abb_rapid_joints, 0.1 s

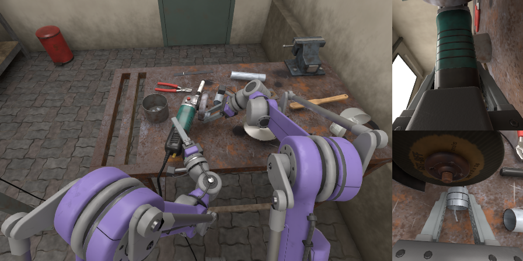R joints 7 32 115 46 76 95, 581 -85 15, 22 66 -72, 94 -34 -2, 35. L joints -37 25 154 -100 61 6, 472 38 97, 92 39 2, 0 5 -100, 59. Torso joints 279. Camera 33 -5 665, 59 -4 -80, -7 -100 0
T_ROB_R: MoveAbsJ [6.6,31.7,114.8,45.6,75.7,94.6], vmax, fine, tool0;
T_ROB_R: g_MoveTo 35.1;
T_ROB_L: MoveAbsJ [-37.1,24.8,153.9,-100.1,60.7,5.6], vmax, fine, tool0;
T_ROB_L: g_MoveTo 59.0;
Set_torso [279.4];

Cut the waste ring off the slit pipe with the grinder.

T_ROB_R: MoveAbsJ [6.6,31.3,115.0,45.6,75.7,94.6], vmax, fine, tool0;
T_ROB_R: g_MoveTo 50.1;
T_ROB_L: MoveAbsJ [-37.3,24.2,153.5,-100.8,61.1,6.9], vmax, fine, tool0;
T_ROB_L: g_MoveTo 50.3;
